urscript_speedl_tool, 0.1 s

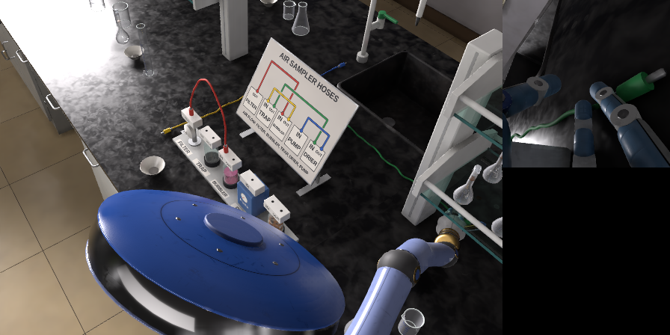R 665 1308 941, 46 33 83, -2 93 -36, 26, tips 0 -36 147, 11 7 155, -14 4 155. Base. Camera 2152, 0 76 66, 100 0 0

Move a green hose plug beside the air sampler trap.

speedl(in_tool([0.003, 0.043, -0.100, -0.06, -0.17, -0.04]), a=5)
rq_move(200)
set_thumb([0.000, 0.000, 0.000])
set_index([0.000, 0.000, 0.000])
set_middle([0.000, 0.000, 0.000])
set_base([0.000, 0.000, 0.00])
